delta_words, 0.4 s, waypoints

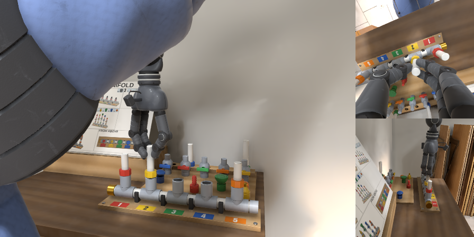R -74 188 727, 0 100 0, -76 1 65, 6, tips 0 -16 175, 15 12 177, -15 13 177. Camera 1168, 0 14 99, 100 1 0

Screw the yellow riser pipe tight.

R left 1 up 1 cw 41 close 6t500517492i500488495m500488495
